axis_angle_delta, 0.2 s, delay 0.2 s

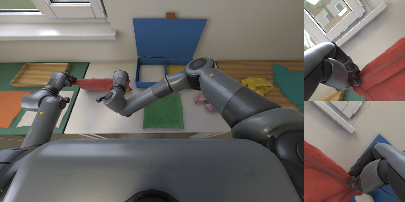R 504 175 144, 58 0 -82, 82 1 58, 0, tips 16 37 124, 24 52 125, 6 54 126, -13 47 121. L 496 465 143, 57 2 -82, -82 -1 -57, 0, tips 16 -40 124, 24 -54 126, 6 -53 125, -13 -48 121. Base. Head 0 63. Camera 113 0 625, 45 0 -89, 0 -100 0

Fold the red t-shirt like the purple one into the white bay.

right position: -1.9 0.0 -1.5; thumb: 0.4 3.3 -1.5; index: -0.2 -2.1 -0.9; middle: 0.0 -1.1 -0.6; ring: 0.0 0.0 0.0
left position: -1.8 0.0 -1.5; thumb: 0.6 -3.4 -1.6; index: -0.2 2.2 -1.0; middle: 0.0 1.1 -0.5; ring: 0.0 -0.1 0.0
base: 0.0 0.0 0.0
